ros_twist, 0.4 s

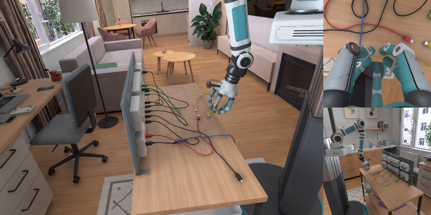R 337 213 931, 33 12 -94, -16 -97 -18, 25, tips 0 -20 146, 19 -6 146, 12 17 147, -12 16 147, -19 -6 146. Base. Camera 146 1029 1410, 45 -75 -48, -88 -47 -9

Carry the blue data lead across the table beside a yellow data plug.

twist: {linear: {x: -0.141, y: -0.019, z: -0.063}, angular: {x: -0.16, y: 0.61, z: -0.29}}
gripper: {position: 0.025}
thumb: {thumb_x: 0.000, thumb_y: 0.000, thumb_z: 0.000}
index: {index_x: 0.000, index_y: 0.000, index_z: 0.000}
middle: {middle_x: 0.000, middle_y: 0.000, middle_z: 0.000}
ring: {ring_x: 0.000, ring_y: 0.000, ring_z: 0.000}
little: {little_x: 0.000, little_y: 0.000, little_z: 0.000}
cmd_vel: {linear: {x: 0.000, y: 0.000}, angular: {z: 0.000}}
